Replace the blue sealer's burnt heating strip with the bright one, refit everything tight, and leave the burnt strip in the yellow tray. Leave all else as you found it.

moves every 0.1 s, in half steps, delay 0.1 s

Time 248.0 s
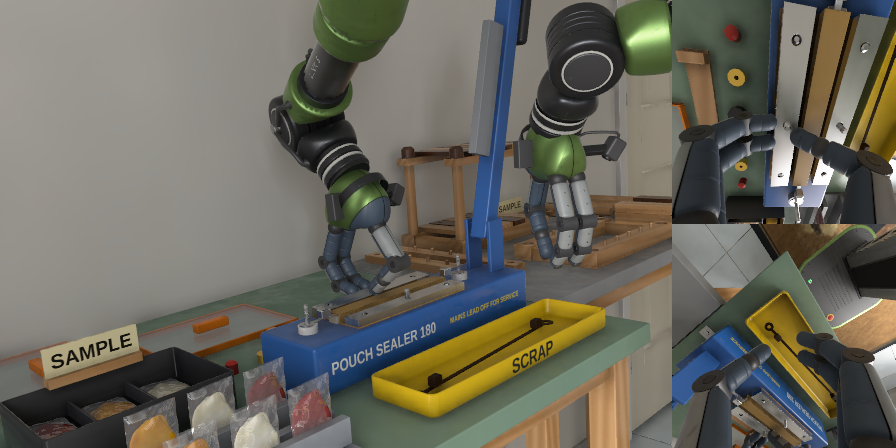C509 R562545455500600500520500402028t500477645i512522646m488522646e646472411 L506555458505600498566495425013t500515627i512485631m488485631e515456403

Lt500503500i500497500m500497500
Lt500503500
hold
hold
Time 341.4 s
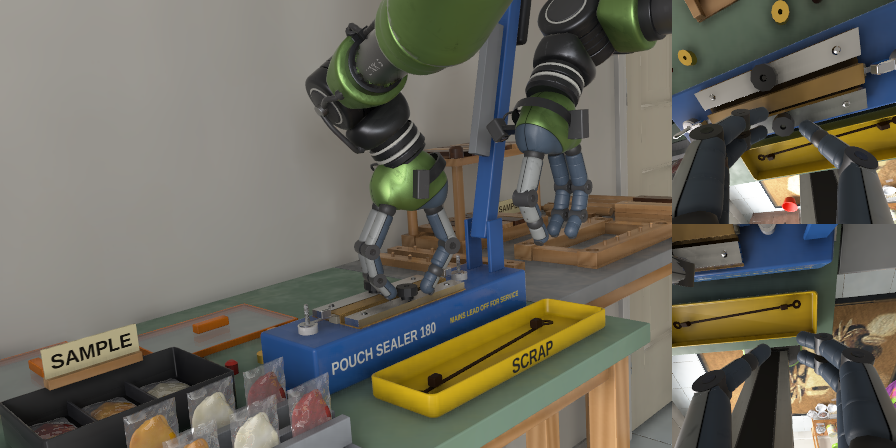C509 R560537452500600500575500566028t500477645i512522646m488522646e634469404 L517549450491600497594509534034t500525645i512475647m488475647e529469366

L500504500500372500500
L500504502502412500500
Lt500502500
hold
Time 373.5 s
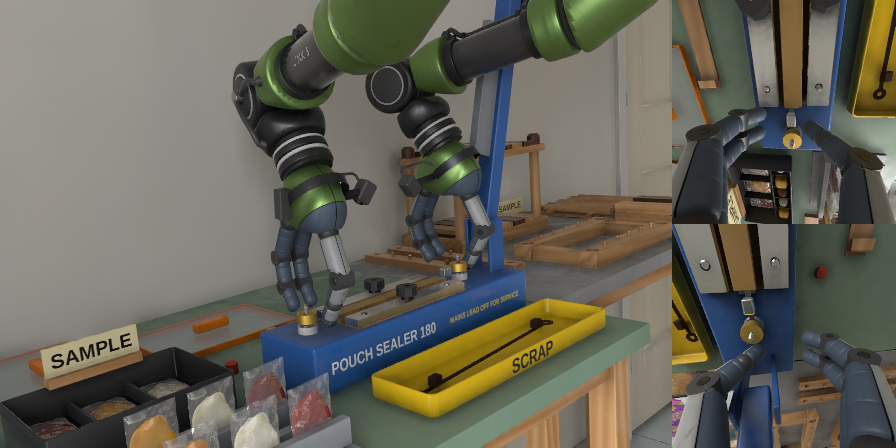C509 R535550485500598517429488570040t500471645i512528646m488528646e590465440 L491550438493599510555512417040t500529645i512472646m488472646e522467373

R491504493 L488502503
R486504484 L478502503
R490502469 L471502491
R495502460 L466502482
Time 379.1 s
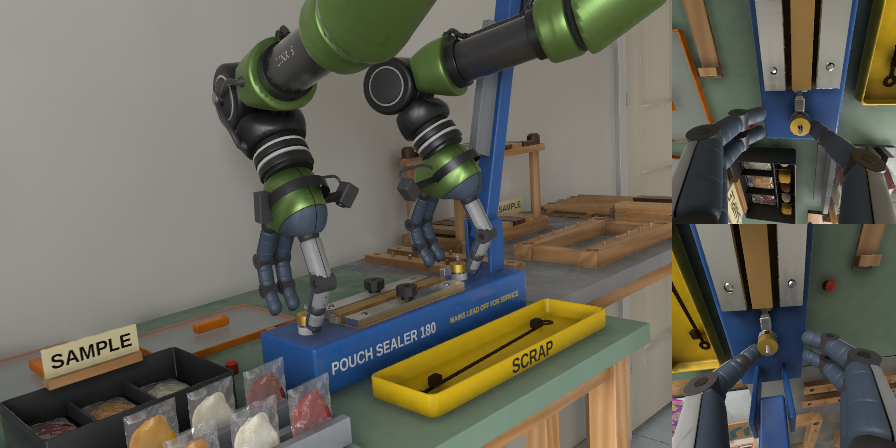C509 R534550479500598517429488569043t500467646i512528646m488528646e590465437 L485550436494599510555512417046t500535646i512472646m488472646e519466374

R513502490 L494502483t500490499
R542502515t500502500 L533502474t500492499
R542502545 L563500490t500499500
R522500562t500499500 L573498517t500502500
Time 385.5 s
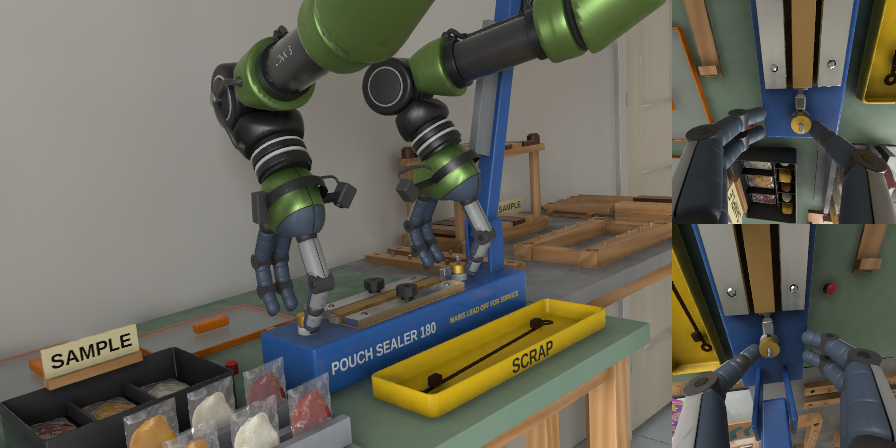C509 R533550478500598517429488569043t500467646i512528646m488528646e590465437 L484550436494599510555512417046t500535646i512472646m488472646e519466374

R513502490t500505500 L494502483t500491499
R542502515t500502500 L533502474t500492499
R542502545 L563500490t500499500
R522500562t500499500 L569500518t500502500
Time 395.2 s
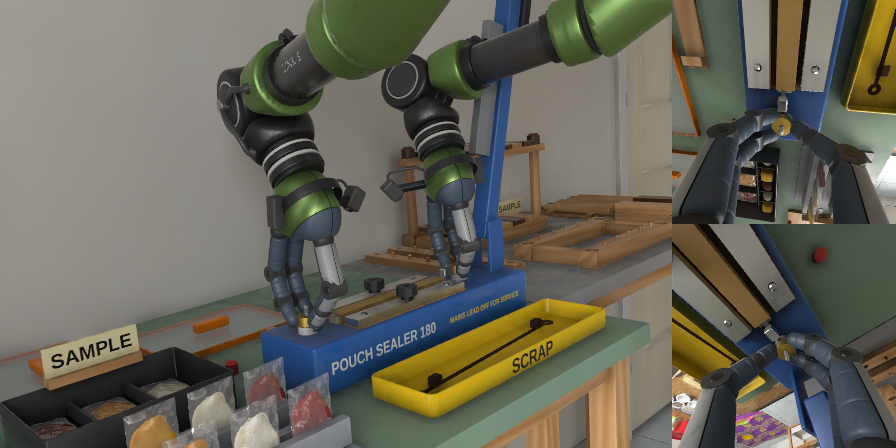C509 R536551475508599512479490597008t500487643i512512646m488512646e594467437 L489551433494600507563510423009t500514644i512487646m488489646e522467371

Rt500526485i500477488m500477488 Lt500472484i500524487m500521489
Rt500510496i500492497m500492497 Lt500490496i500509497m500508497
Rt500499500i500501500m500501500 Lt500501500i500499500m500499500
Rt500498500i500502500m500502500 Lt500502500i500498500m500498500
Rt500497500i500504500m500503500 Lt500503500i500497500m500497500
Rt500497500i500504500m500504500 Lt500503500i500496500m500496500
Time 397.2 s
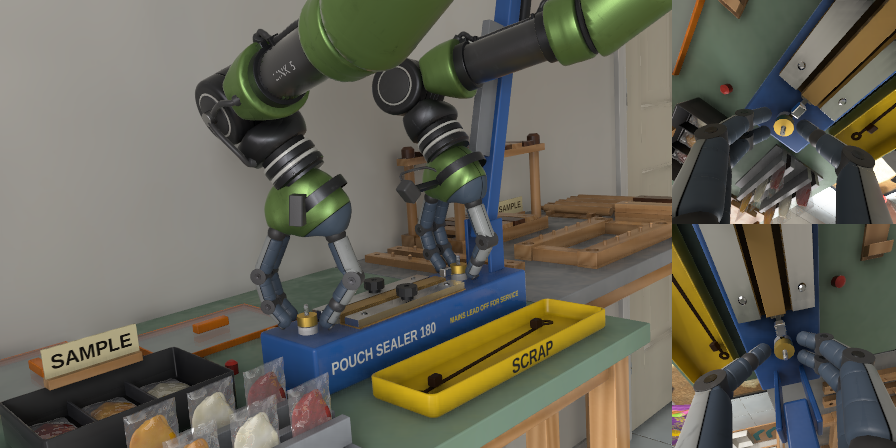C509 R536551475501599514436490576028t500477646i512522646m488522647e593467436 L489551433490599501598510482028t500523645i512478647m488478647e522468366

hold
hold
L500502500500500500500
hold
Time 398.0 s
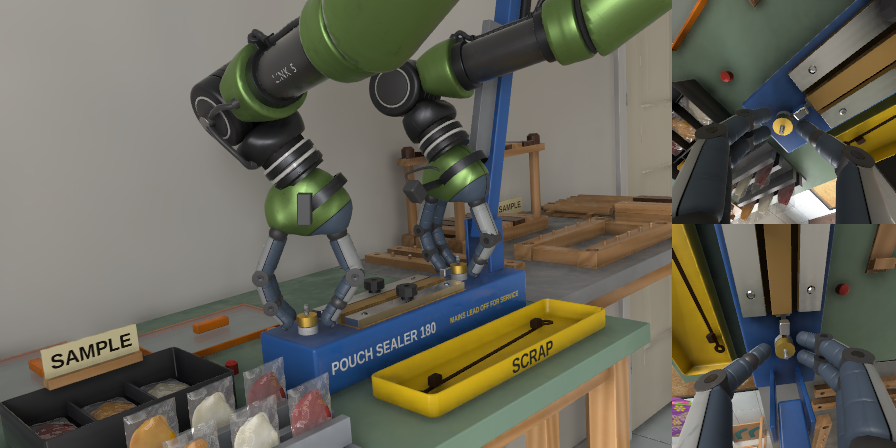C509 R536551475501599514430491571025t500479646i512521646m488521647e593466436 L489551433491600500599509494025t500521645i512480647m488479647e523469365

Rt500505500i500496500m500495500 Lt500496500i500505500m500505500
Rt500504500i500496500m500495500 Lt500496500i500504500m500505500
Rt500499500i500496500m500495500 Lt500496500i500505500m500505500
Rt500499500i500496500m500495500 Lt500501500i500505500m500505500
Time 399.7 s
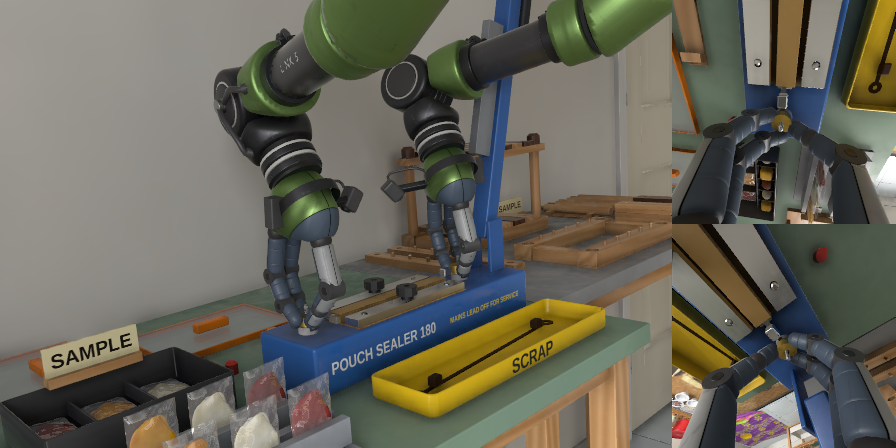C509 R536551475508599512478490597009t500487644i512513645m488513646e594467437 L488551432494600507563509423004t500512643i512484647m488498642e521467370

hold
Rt500527485i500479490m500476488
Rt500510496i500493497m500492497
Rt500499500i500501500m500501500
Rt500498500i500502500m500502500
R500500500500502500500t500498500i500503500m500503500 Lt500468480i500537478
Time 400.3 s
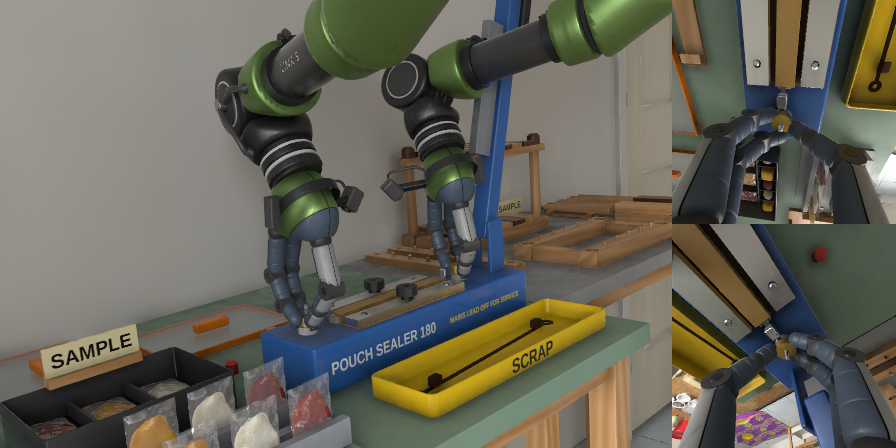C509 R536551475508599512479490597011t500485644i512514645m488514646e594467437 L488551432494600507563509423005t500512643i512484647m488497643e521467370

Rt500497500i500504500m500504500
Rt500495500i500507501m500507500
Rt500493501i500505501 Li500538477m500511494
Rt500496501m500504500
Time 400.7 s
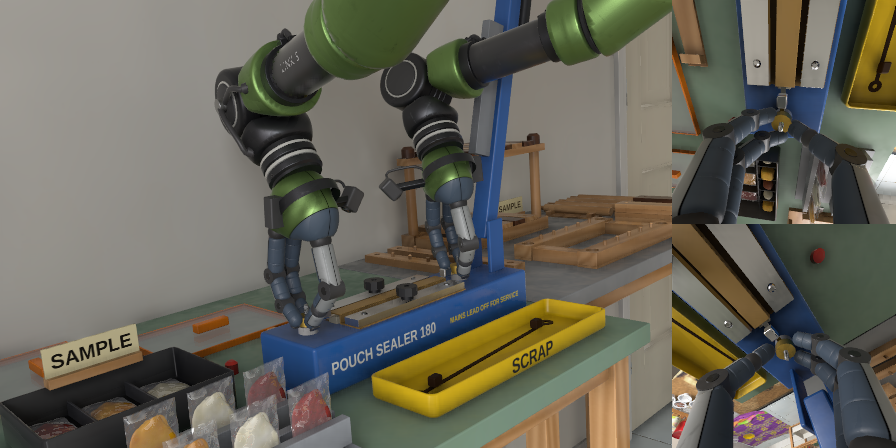C509 R536551475508599512480490597022t500480645i512519646m488519646e594467437 L488551432494600507563509423005t500512643i512484647m488497643e521467370

L507500505
Ri500501500
hold
R504502501500494500500
R504502501500468500500
R504502501500438500500
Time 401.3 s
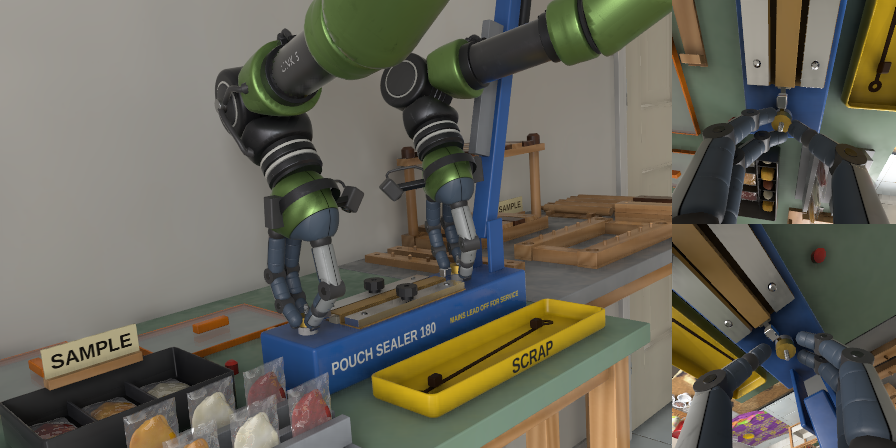C509 R536551475508599512479490597028t500477645i512522646m488522647e594467437 L488551432494600507563509423005t500512643i512484647m488497643e521467371

R504502500500412500500 Li500539476m500510495
R506502499500404500500
R506502499500426500500
hold
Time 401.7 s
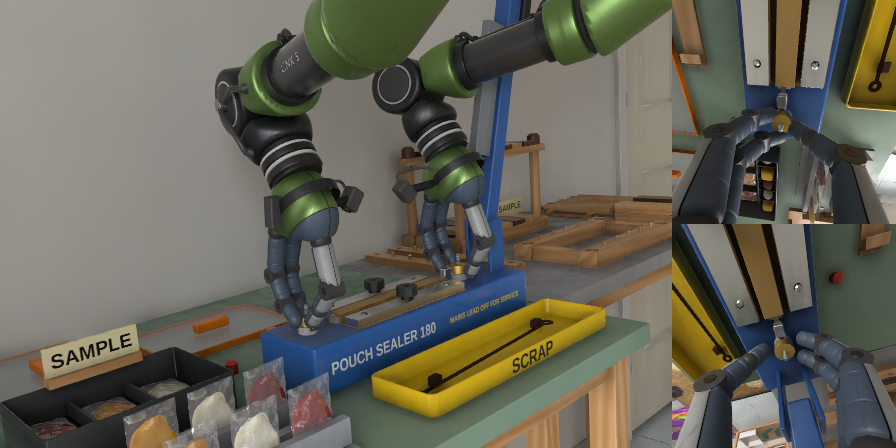C509 R536551475502599515440490579028t500477645i512522646m488522647e593466436 L488551432494600507563509423005t500512643i512484647m488497643e521467370

R504500500500482498500
hold
Li500539474
hold
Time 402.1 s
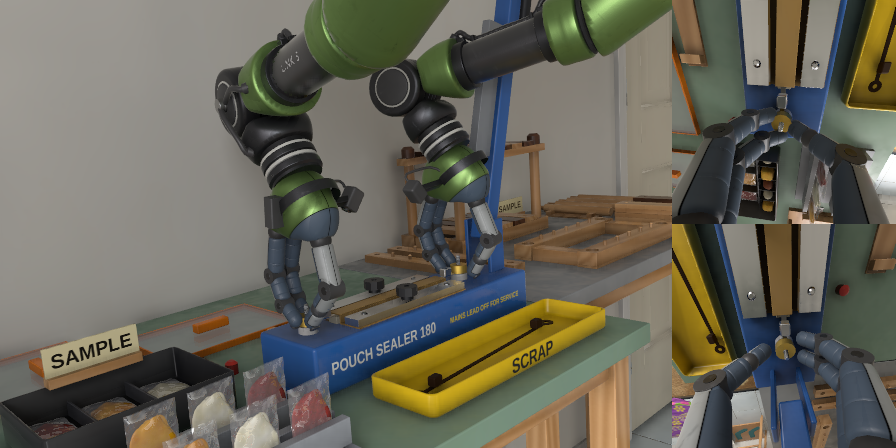C509 R536551475501599514430490571028t500477645i512522646m488522647e593467436 L488551432494600507563509423005t500512643i512484647m488497643e521467371

Lm500509495
hold
R502502502
hold
R504502503
R504502501 Lt500469481i500540474m500509496
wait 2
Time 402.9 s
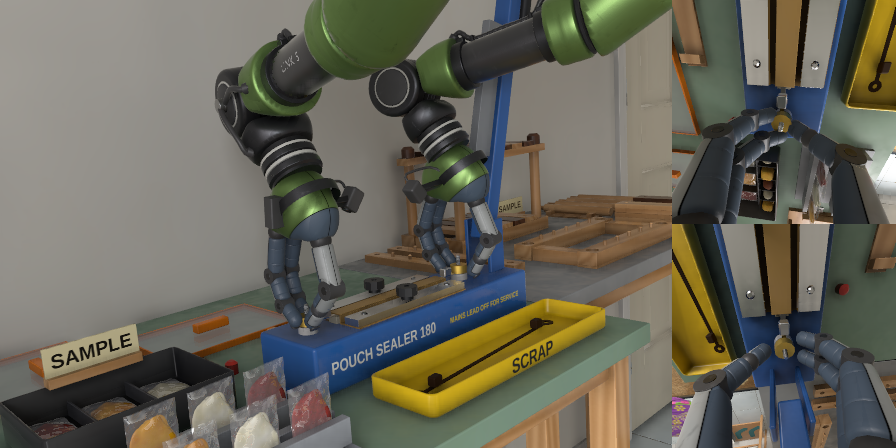C509 R536551475501599515430490571028t500477645i512522646m488522647e593466436 L488551432494600507563509423005t500512643i512484646m488497643e521467371

Rt500504500i500496500m500496500
Rt500505500m500495500
Rt500505500i500496500
Rt500505500i500496500m500495500 Li500540473m500508496
Rt500505500i500496500m500495500
Rt500499500i500496500m500495500
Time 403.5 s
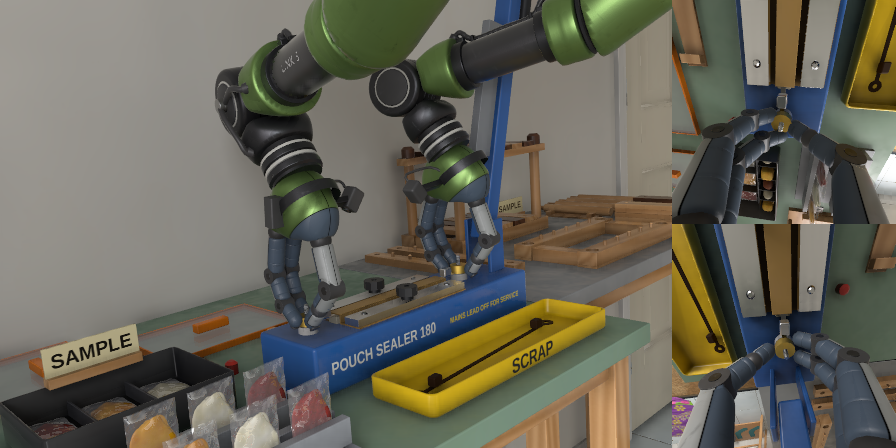C509 R536551475501599515430490571018t500482646i512518646m488517647e593467436 L488551432494600507563509423005t500512643i512484646m488497643e521467371

Rt500499500i500495500m500495500
Rt500508497i500496498m500495498
Rt500525489i500485494m500484493
Rt500537478i500475487m500474486 Li500540472m500507497
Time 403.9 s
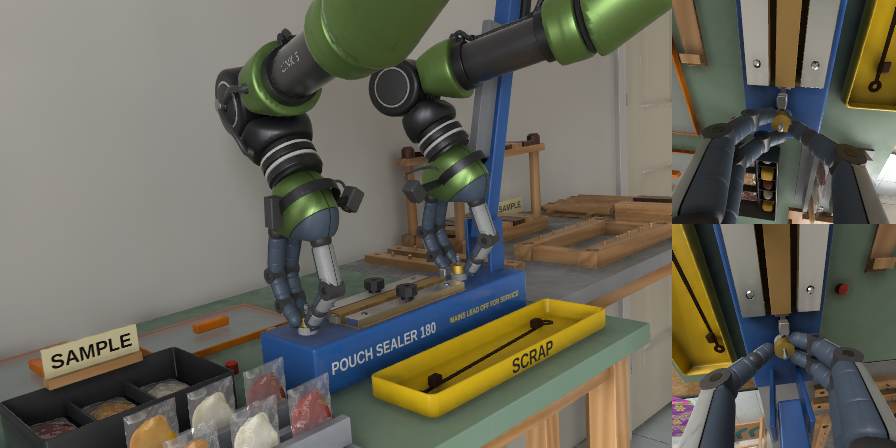C509 R536551475501599515430490571014t500483646i512514646m488513647e593466436 L488551432494600507563509423005t500512643i512484646m488497643e521467371

R502502500500504502500t500538474i500471484m500471483
R498502502500532502500t500536475i500470483m500472484
R496500500500562502500t500535477i500468483m500476487
R494500501500588502500m500478488
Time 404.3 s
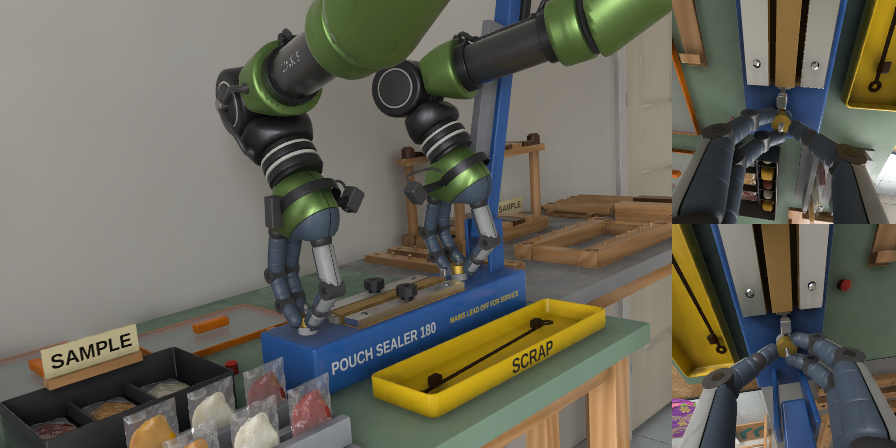C509 R537551475502599514436490576007t500487644i512515646m488508644e593467436 L488551432493600507563509423005t500512643i512484646m488497644e521467371

R494498501500596500500
R496500502498576500500m500475486
R498500502498548500500i500471484m500473485
hold
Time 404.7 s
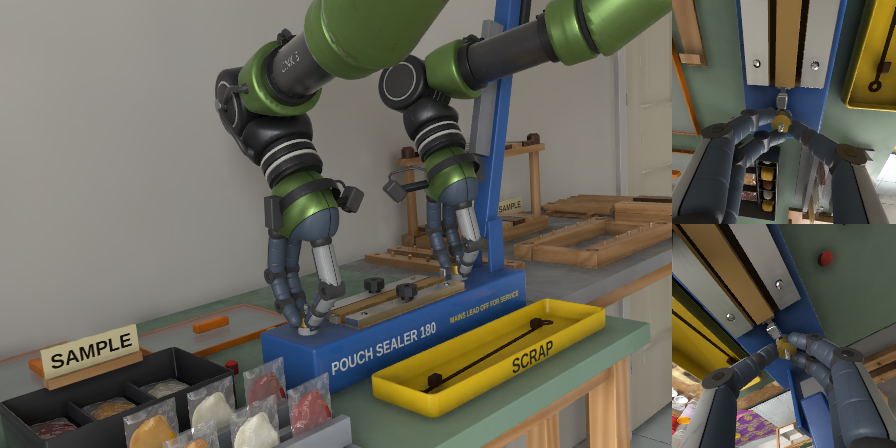C509 R536551475508599512474490596008t500487644i512513646m488512646e594467437 L488551432494600507563509423005t500512643i512484646m488497644e521467371

hold
Li500541471m500507497
hold
Rt500527485i500477489m500477489
Rt500510496i500492497m500492497
Rt500499500i500501500m500501500
Rt500498500i500502500m500502500
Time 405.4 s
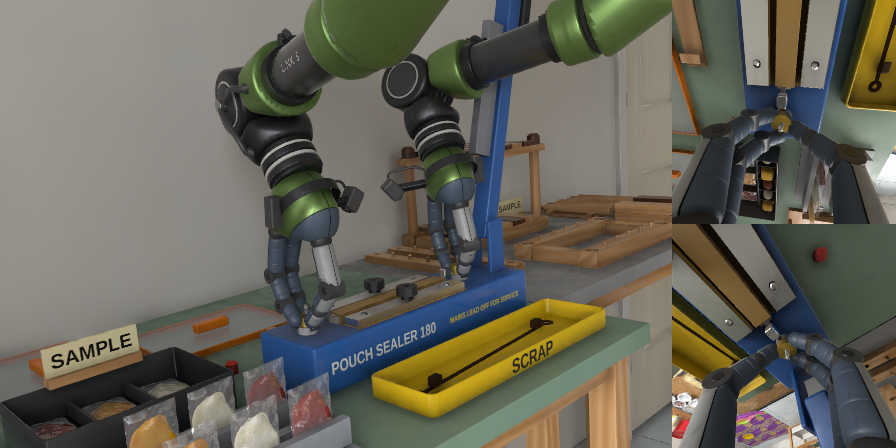C509 R536551475508599511479491597009t500487644i512513646m488513646e594467437 L488551432493600507563509423005t500512643i512484646m488497644e521467371

Rt500497500i500504500m500503500
R502502502t500497500i500504500m500504500 Lt500469482m500506498
Rt500494500i500507500m500508500
Rt500492501m500506500 L507500505502502500500
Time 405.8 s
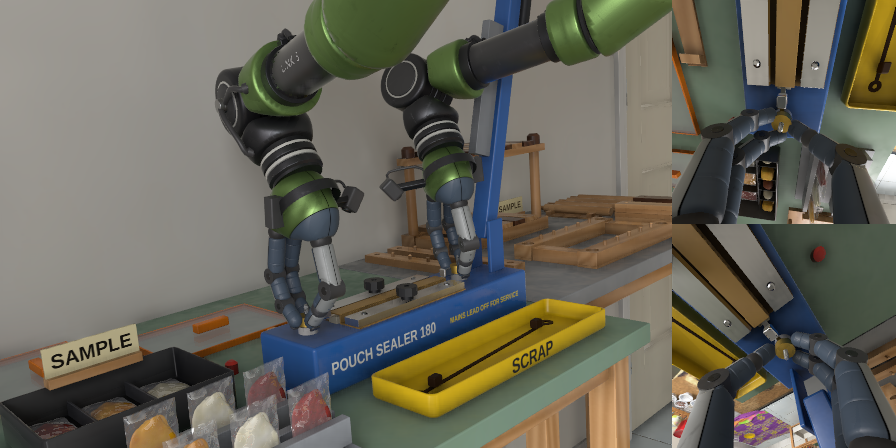C509 R536551475508599511480491598018t500482644i512517646m488517646e594467438 L488551432494600507563509423005t500512643i512484646m488497644e521467371

Rt500495501
Rt500498501
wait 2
R504502500500494500500
R504502500500468500500
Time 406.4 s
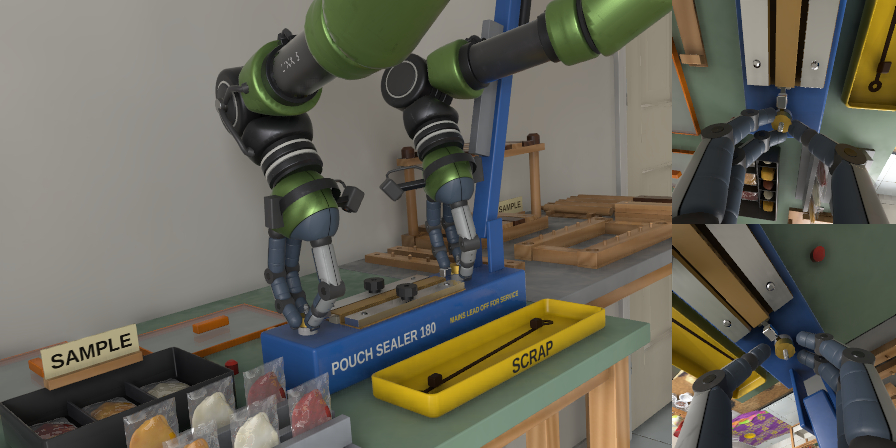C509 R536551475508599511480491598028t500477645i512522646m488522646e594467438 L488551432493600507563510423005t500512643i512484646m488497644e522467370

R504502500500436500500
R504502501500410500500
R504500501500404500500
R504500500500426500500
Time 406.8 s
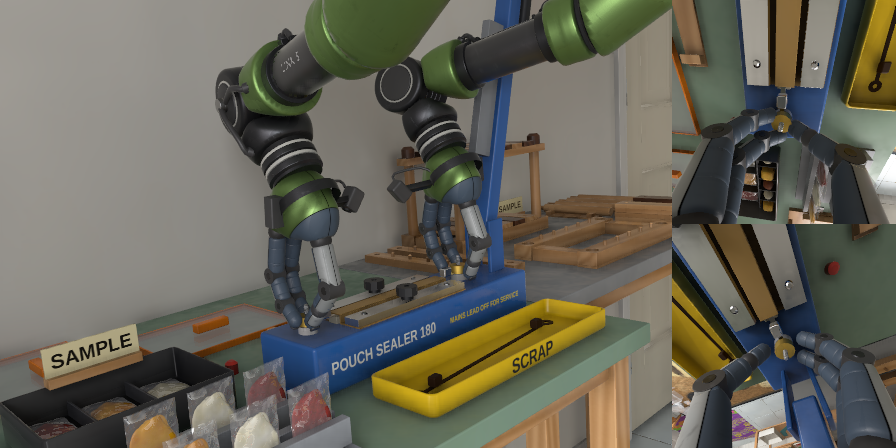C509 R536551475504599514451490586028t500477645i512522646m488522646e593466437 L488551432493600507563510423005t500512643i512484646m488497644e522467370

R504500500
hold
hold
hold
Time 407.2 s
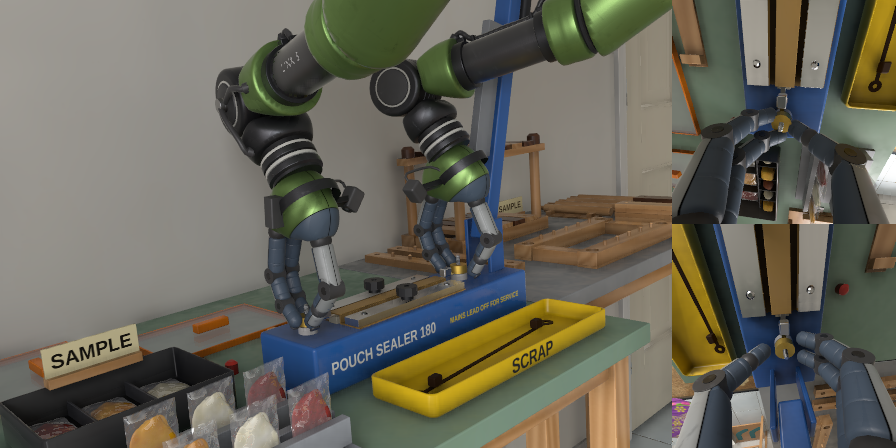C509 R536551475501599514430490571028t500477645i512522646m488522646e593467436 L488551432493600507563510423005t500512643i512484646m488497644e522467370

hold
Rt500504500i500497500m500496500 Lm500505498
Rt500505500i500496500m500495500
Rt500505500
Rt500505500i500496500m500495500
Rt500505500i500496500m500495500
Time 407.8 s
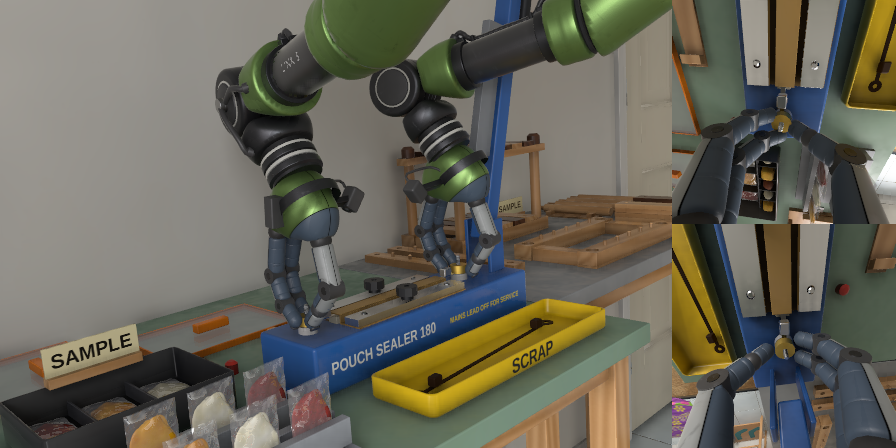C509 R536551475501599514430490571020t500481645i512519646m488518646e593467436 L488551432493600507563510423005t500512643i512484646m488497644e522467370

Rt500501500
Rt500499500i500496501m500495500
Ri500496501m500501500
Rt500509497i500496499m500495498
Rt500525489i500485493m500484493
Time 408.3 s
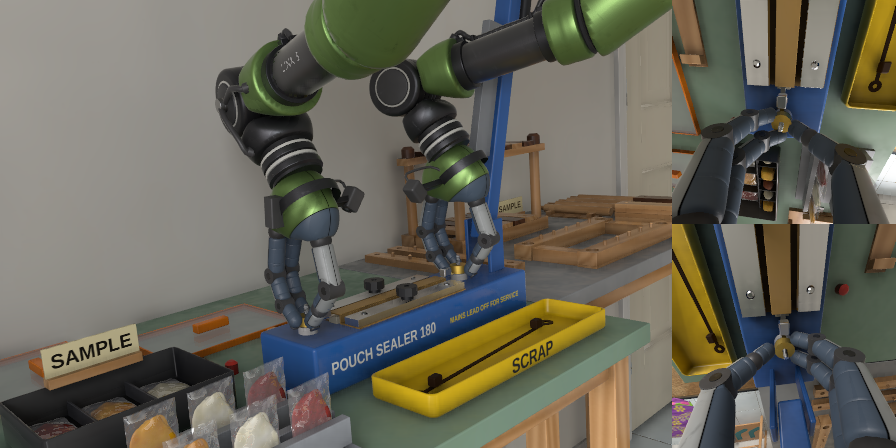C509 R536551475501599514430490571016t500481646i512515647m488514647e593467436 L488551432493600507563510423005t500512643i512484646m488497644e522467370

Rt500531483i500480489m500478489
Rt500528485
R500500500500504500500t500530483i500476488m500476488
R498500500500532500500t500532480i500473486m500474486
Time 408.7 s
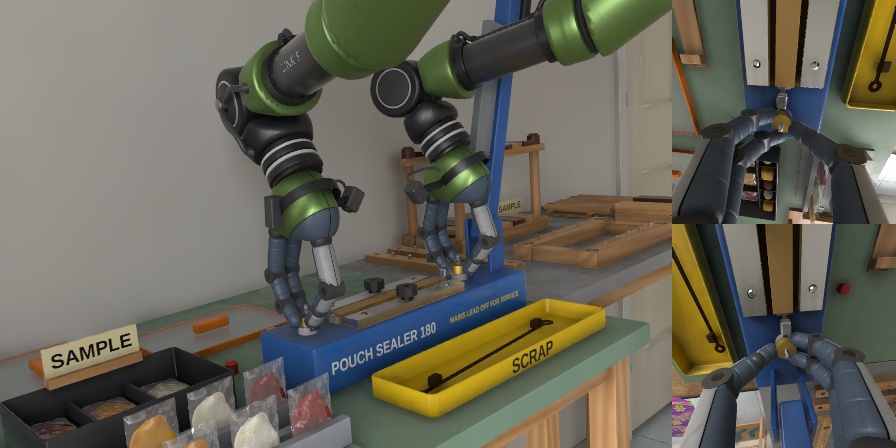C509 R537551475501599514430491571010t500486644i512515646m488512646e593467436 L488551432493600507563510423005t500512643i512484646m488497644e522467370

R498500500500564502500t500535477i500470484m500472485
R496500500500590502500i500469483m500476487
R494498499500596502500m500479489
R494498501500576500500
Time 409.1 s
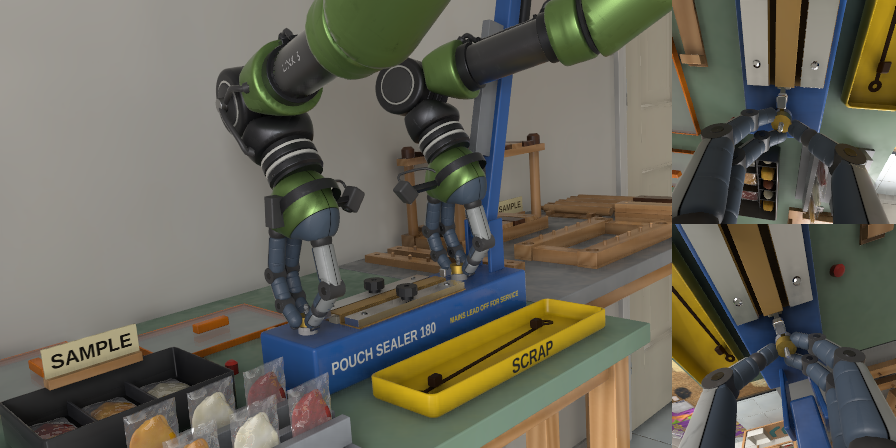C509 R537551475505599514455490589007t500487644i512515646m488507644e593467437 L488551432493600507563510423005t500512643i512484646m488497644e522467370

Rm500477487
R498500502m500474485
hold
R500500502500504502500
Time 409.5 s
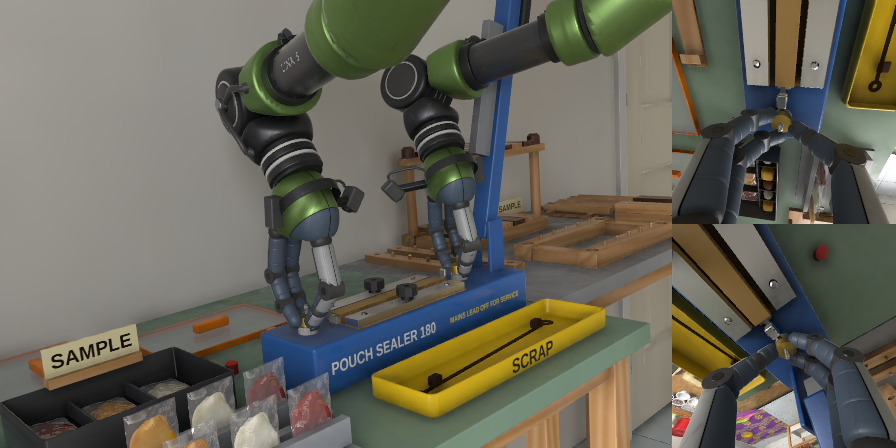C509 R537551475509599512479491597008t500487644i512513646m488511646e594467437 L488551432493600507563510423005t500512643i512484646m488497644e521467370

hold
L505500505
Rt500526485i500478488m500479489
Rt500509496i500492497m500492497 Lt500470482m500504499
Rt500499500i500501500m500501500
Rt500498500i500502500m500502500
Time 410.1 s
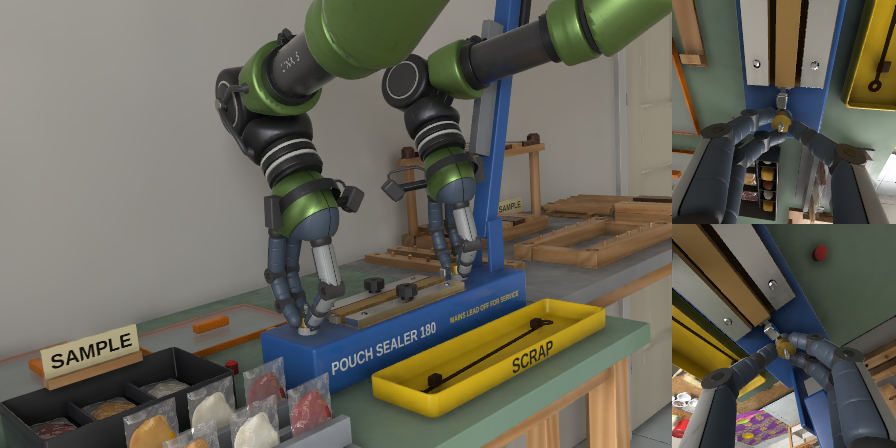C509 R536551475508599512479490597009t500486644i512514646m488511646e594467437 L488551432494600507563509423005t500512643i512484646m488497644e521467371

Rt500498500i500504500m500503500
Rt500497500i500504500m500504500
Rt500494500i500507500m500509500
Rt500492501i500505500
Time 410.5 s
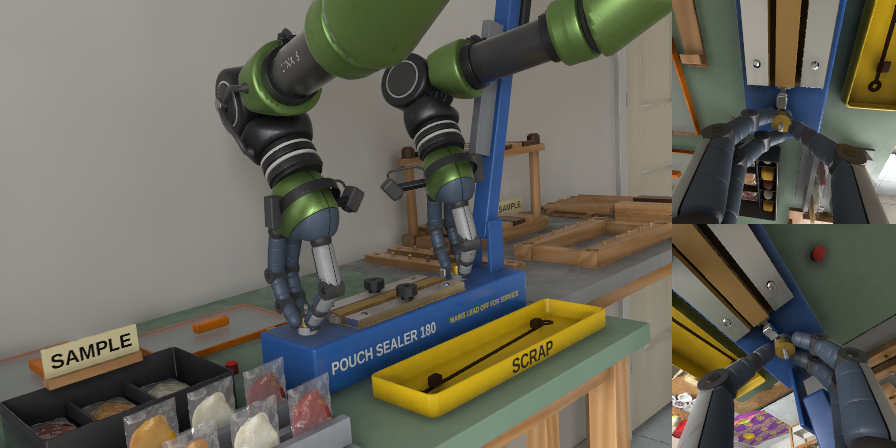C509 R536551475508599512480490597017t500482644i512518646m488515646e594467437 L488551432494600507563509423005t500512643i512484646m488497644e521467371

Rt500495501m500506500
Rt500498501
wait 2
R502502500500494500500
R502502500500468500500
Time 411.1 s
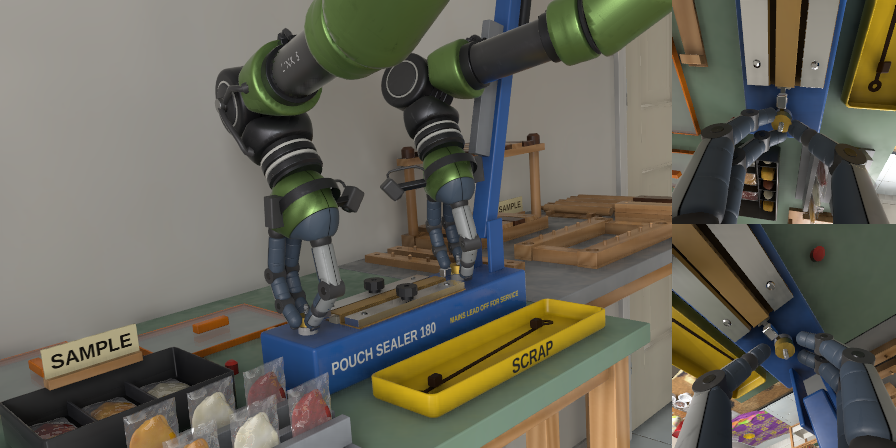C509 R536551475508599512480490597028t500476645i512522646m488522646e594467437 L488551432493600507563509423005t500512643i512484646m488497644e521467371

R504502500500438500500
R504502500500412500500
R506502499500404500500
R504500500500426500500
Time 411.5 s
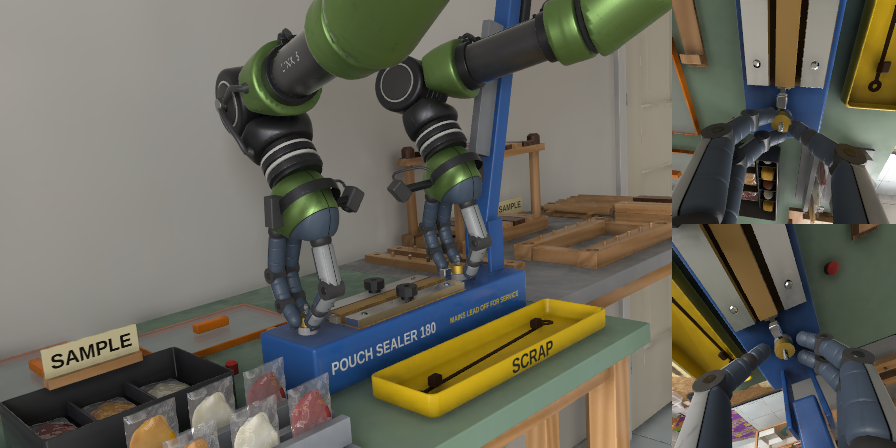C509 R536551475504599514451490587028t500477645i512522646m488522646e593466437 L488551432494600507563509423005t500512643i512484646m488497644e521467371

hold
hold
R502502500500494500500
hold
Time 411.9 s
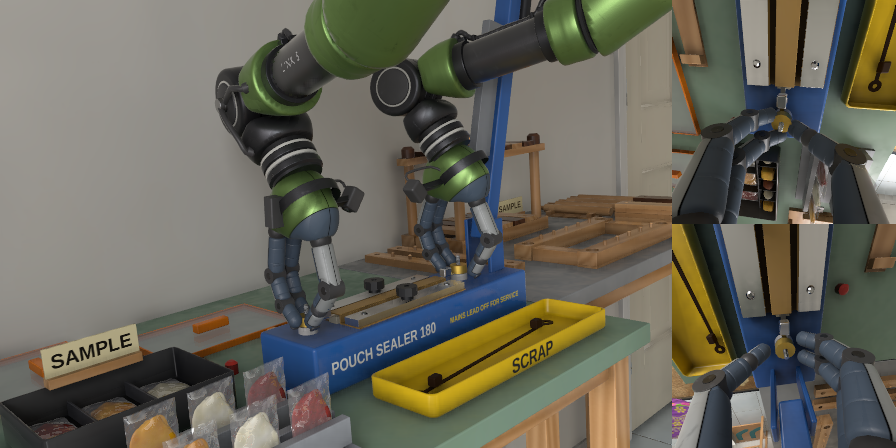C509 R536551475501599514431490571028t500477645i512522646m488522646e593467436 L488551432493600507563509423005t500512643i512484646m488497644e521467371

hold
Rt500504500i500497500m500496500
Rt500505500
Ri500496500m500496500
Rt500505500i500496500m500496500
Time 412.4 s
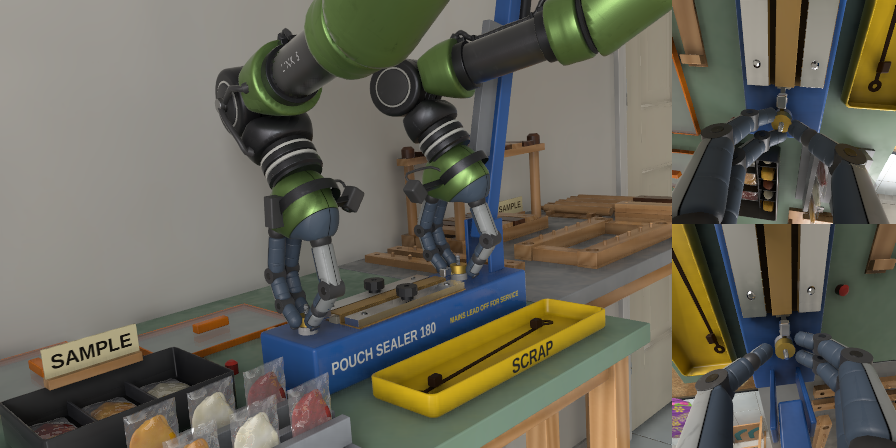C509 R536551475501599514430490571022t500480645i512520646m488519646e593467436 L488551432493600507563509423005t500512643i512484646m488497644e521467371

Rt500505500m500496500
Rt500505500i500496500m500496500
R502502502t500499500i500496501m500496500
R502502502m500496500
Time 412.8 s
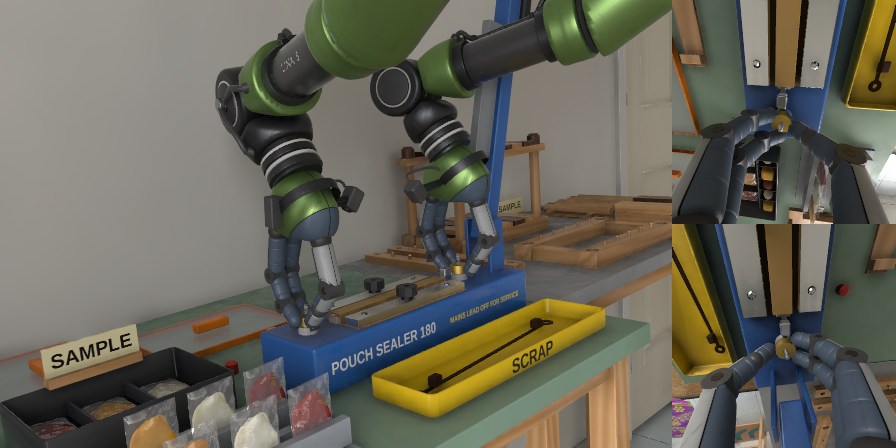C509 R536551475501599514430490571015t500483646i512516646m488516646e593467436 L488551432493600507563509423005t500512643i512484646m488497644e521467371

Rt500509497i500496499m500495499
Rt500525488i500486493m500485493
Rt500537477i500475486m500475486
Rt500538474i500472484m500471484
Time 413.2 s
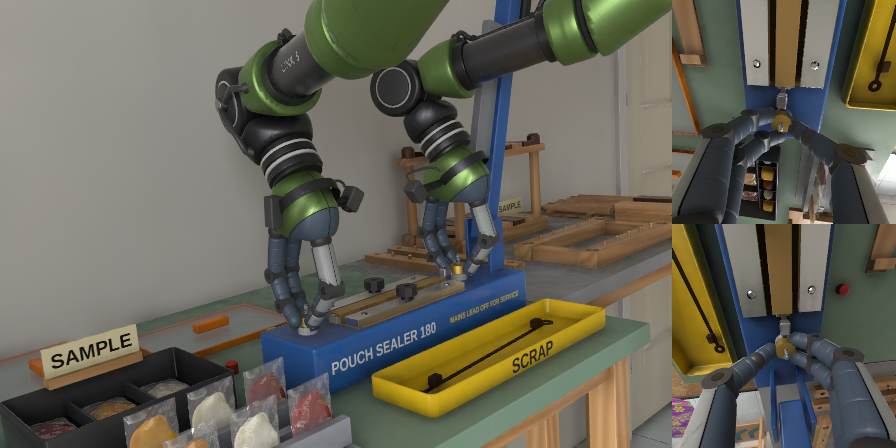C509 R537551475501599514430490571011t500485645i512514646m488513646e593467436 L488551432494600507563509423005t500512643i512484646m488497644e521467371

R500500502500506500500t500536476
R498500502500532500500t500535477i500472485
R498500502500564500500
R498500502500590500500
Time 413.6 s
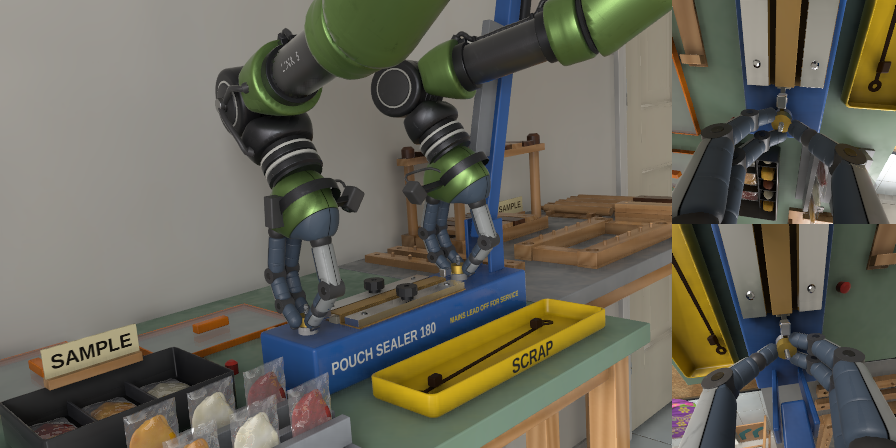C509 R537551475502599514435490575010t500487644i512514645m488513646e593467436 L488551432493600507563509423005t500512643i512484646m488497644e521467371

R496498502500598502500
R494498501500576502500i500469483m500479488
hold
R498498502500522500500
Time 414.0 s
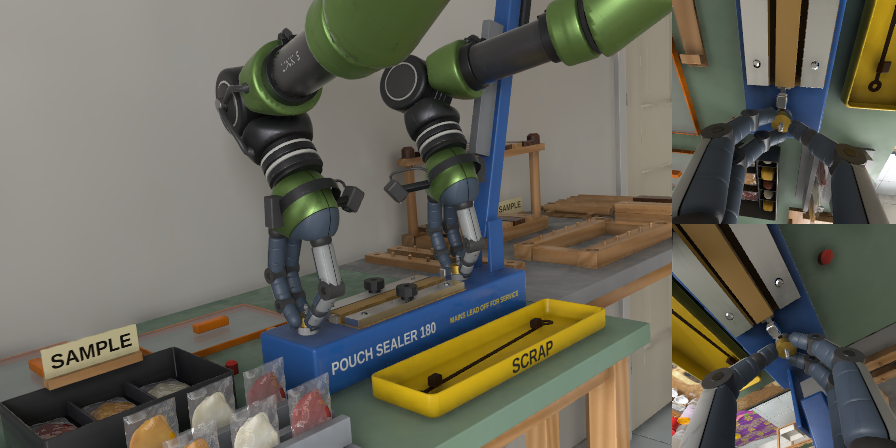C509 R537551475508599512474490596008t500487644i512514646m488511645e594467437 L488551432493600507563509423005t500512643i512484646m488497644e521467371

Ri500471484m500475486
hold
Lt500470483m500505498
Rt500527485i500478489m500480490
Rt500510496i500492497m500493497
Rt500499500i500501500m500501500
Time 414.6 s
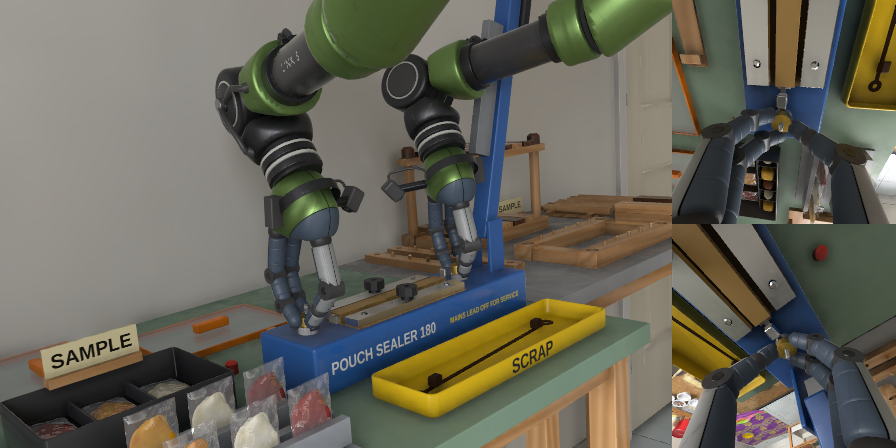C509 R536551475509599512479490597009t500487644i512514646m488512645e594467437 L488551432493600507563509423005t500512643i512484646m488497644e521467371

Rt500498500i500502500m500502500
Rt500497500i500504500m500503500
Rt500497500i500504500m500504500
Rt500495500i500506500m500508500
Rt500493501i500505501
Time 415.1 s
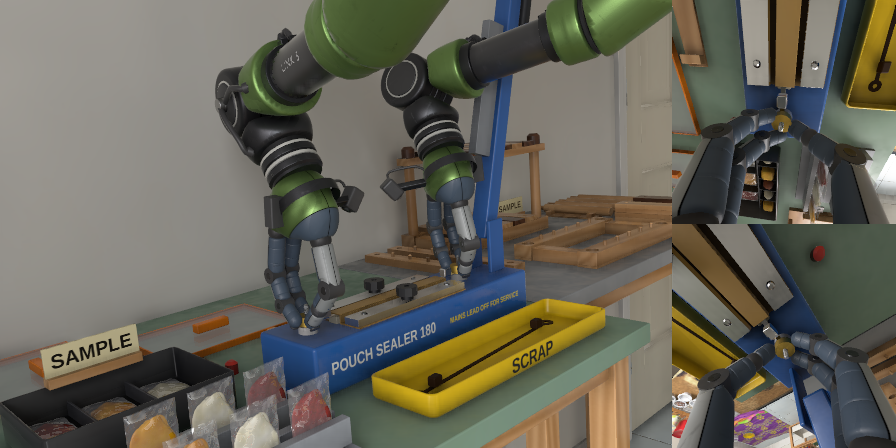C509 R536551475509599512480490597017t500482644i512517646m488515646e594467437 L488551432494600507563509423005t500512643i512484646m488497644e521467371

Rt500496501m500505501
hold
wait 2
R502502500500494500500
R504502500500468500500
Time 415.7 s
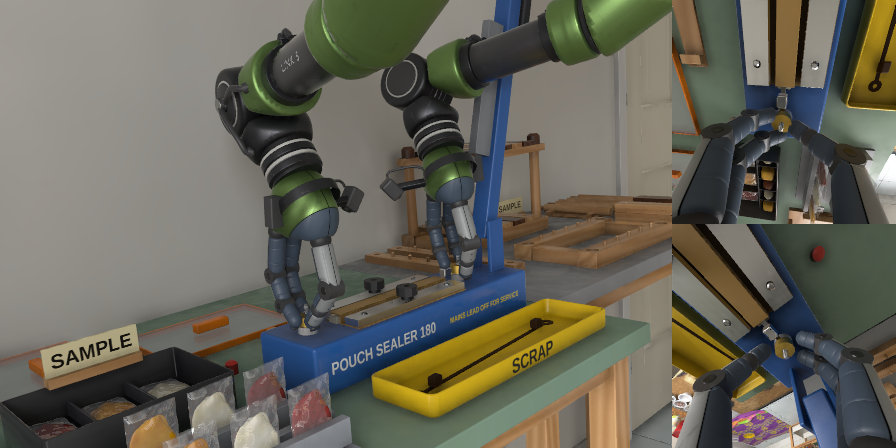C509 R536551475509599512480490597028t500477645i512522647m488522647e594467437 L488551432494600507563509423005t500512643i512484646m488497644e521467371

R504502500500438500500
R504502500500412500500
R504502500500404500500
R504502500498426500500
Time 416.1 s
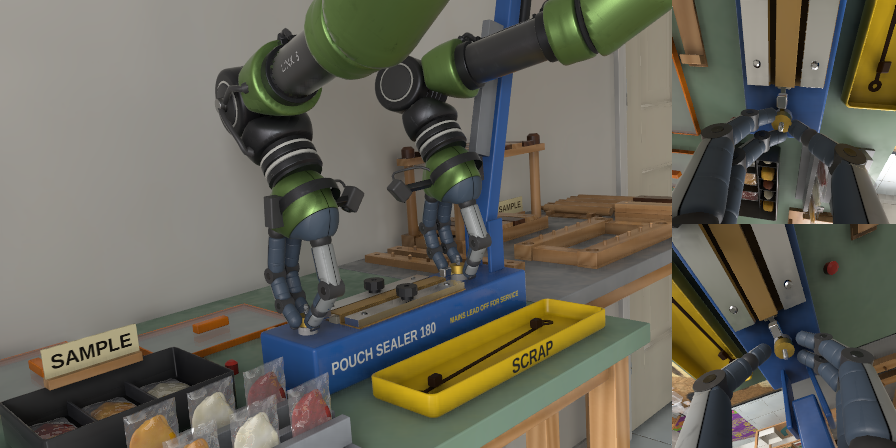C509 R536551475504599514451490586028t500477645i512522647m488522647e593466437 L488551432494600507563509423005t500512643i512484646m488497644e521467371

hold
hold
R504502500500494500500
hold
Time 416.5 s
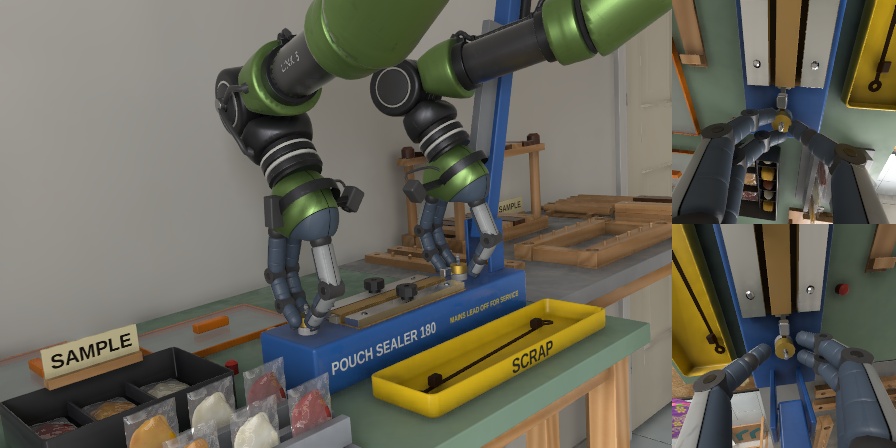C509 R536551475501599514431490571028t500477645i512522647m488522647e593467436 L488551432494600507563509423005t500512643i512484646m488497644e521467371

hold
Rt500504500i500496500m500496500
Ri500495500m500495500
Rt500504500i500495500m500495500
Rt500504500i500495500m500495500
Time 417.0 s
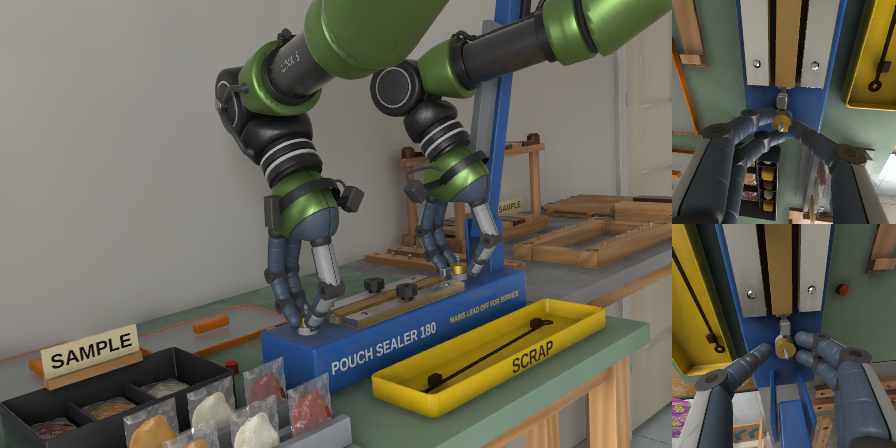C509 R537551475501599514430490571023t500480645i512519647m488519647e593467436 L488551432494600507563509423005t500512643i512484646m488497644e521467371

Rt500504500i500495500m500495500
Rt500504500i500495500m500495500
Rt500499500i500499500m500495500
Rt500507498i500494498m500494498
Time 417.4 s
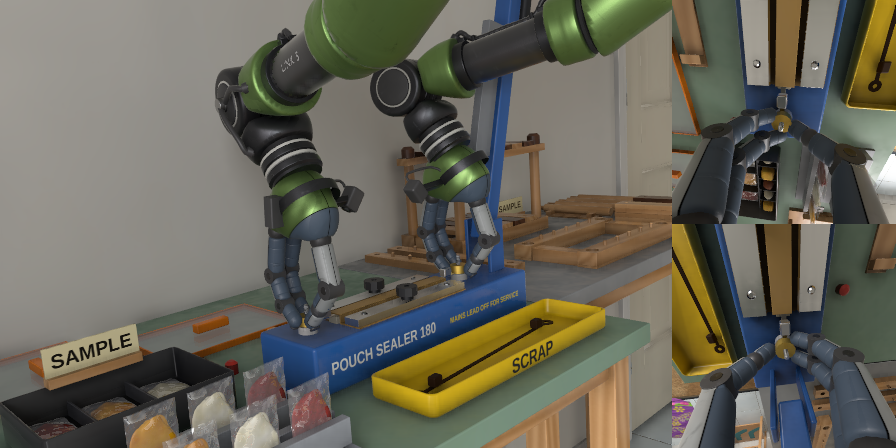C509 R536551475501599514430490571015t500482646i512515647m488514647e593467436 L488551432494600507563509423005t500512643i512484646m488497644e521467371

Rt500522489i500482492m500483492
Rt500535478i500472485m500473485
R502502500500506500500t500535477i500471484m500472484
R500500500500532500500i500471484
R498500500500564500500t500534478i500470483m500471483
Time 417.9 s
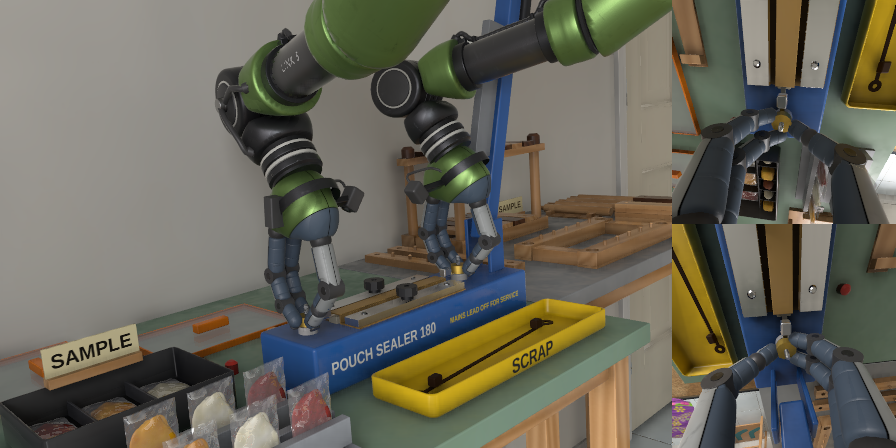C509 R537551475501599514431490572009t500486644i512514646m488512646e593467436 L488551432494600507563509423005t500512643i512484646m488497644e521467371

R498500500500590500500m500471484
R496498500500596502500i500467482m500477487
R494498499500576500500m500481489
hold
